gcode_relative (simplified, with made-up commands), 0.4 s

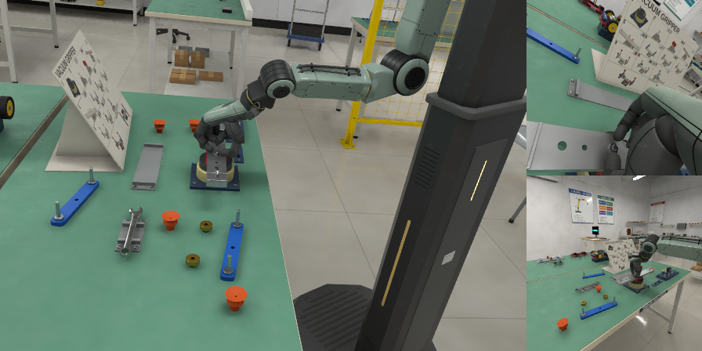R 275 440 886, 4 1 -100, 85 53 4, 9, tips 22 36 128, 23 76 131, 8 53 89, -13 48 80. Base. Camera -645 1004 1432, 69 -54 -48, -56 -82 11

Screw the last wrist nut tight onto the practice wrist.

G91 G1 X0.4 Y2.1 Z-0.7 A0.4 B0.4 C21.7 S9.8
